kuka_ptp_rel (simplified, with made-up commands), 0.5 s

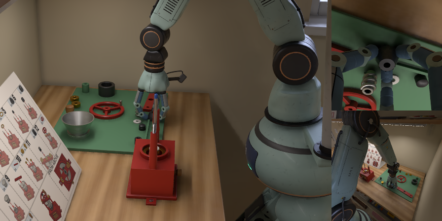R joints 11 19 126 4 27 -92, 357 -69 25, 0 1 -100, 21 98 0, 28, tips 0 -22 147, 19 11 146, -19 11 146. Torso joints 269. Base. Camera 312 1267 692, 0 -90 -44, -100 -3 4

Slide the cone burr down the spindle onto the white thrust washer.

PTP_REL {A1 -3.11, A2 -4.55, A3 0.40, A4 -1.47, A5 4.02, A6 5.98}
GRIP(0.0)
SET_thumb({thumb_x 0.0, thumb_y 3.0, thumb_z -1.7})
SET_index({index_x -3.3, index_y -2.0, index_z -0.7})
SET_middle({middle_x 2.5, middle_y -1.9, middle_z -1.5})
SET_base({forward 0.1, left -0.3, turn_left -0.01})
